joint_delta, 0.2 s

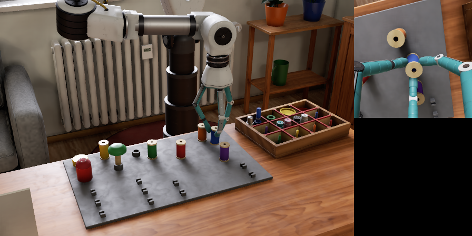R joints 72 50 -90 123 71 -85 34, 482 -178 904, 0 0 -100, 76 65 0, 22, tips 0 -16 198, 15 9 199, -16 10 199. Torso joints 439. Base. Camera 1405 -830 1534, -77 44 -46, 50 87 -1

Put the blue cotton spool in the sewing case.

R533460516502539466534485t500515495i479487491m520488492 B500500500
